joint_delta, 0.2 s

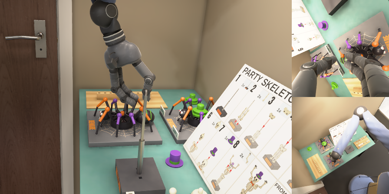R joints 100 36 -125 117 -77 -25 64, 702 -302 931, 27 -33 -91, -24 89 -39, 22, tips 0 -23 177, 15 22 178, -15 22 178. Torso joints 810. Base. Camera 20 -826 1276, 75 55 -37, 61 -79 8

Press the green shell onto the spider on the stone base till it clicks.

R501500501501498502501502t500498500i500502500m500502500 B500500500
